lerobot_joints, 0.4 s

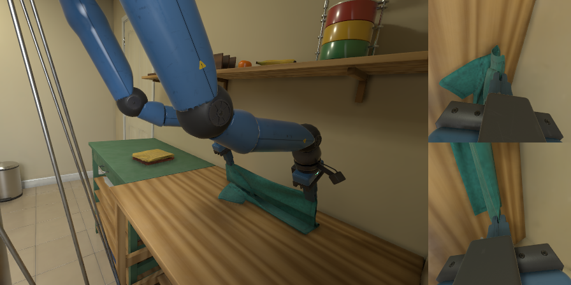R joints 2 22 64 3 -57 -96, 674 -224 125, 48 3 -88, 87 5 48, 3. L joints -8 19 68 -6 -59 103, 654 157 125, 49 3 -87, 87 5 49, 4. Torso joints 837. Base. Camera 66 -513 397, 58 79 -21, 82 -57 8
{"right_j1.pos": 1.7, "right_j2.pos": 22.5, "right_j3.pos": 63.6, "right_j4.pos": 2.8, "right_j5.pos": -57.4, "right_j6.pos": -96.1, "right_grip.pos": 4, "left_j1.pos": -7.9, "left_j2.pos": 19.2, "left_j3.pos": 68.4, "left_j4.pos": -6.2, "left_j5.pos": -59.1, "left_j6.pos": 102.8, "left_grip.pos": 4, "t1.pos": 837.0, "forward.pos": 0.0, "left.pos": 0.0, "turn_left.pos": 0.0}

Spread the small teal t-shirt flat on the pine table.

{"right_j1.pos": 2.0, "right_j2.pos": 17.4, "right_j3.pos": 66.1, "right_j4.pos": 3.2, "right_j5.pos": -53.5, "right_j6.pos": -96.6, "right_grip.pos": 2, "left_j1.pos": -8.5, "left_j2.pos": 14.5, "left_j3.pos": 70.6, "left_j4.pos": -7.1, "left_j5.pos": -55.8, "left_j6.pos": 104.0, "left_grip.pos": 0, "t1.pos": 837.0, "forward.pos": 0.0, "left.pos": 0.1, "turn_left.pos": 0.0}
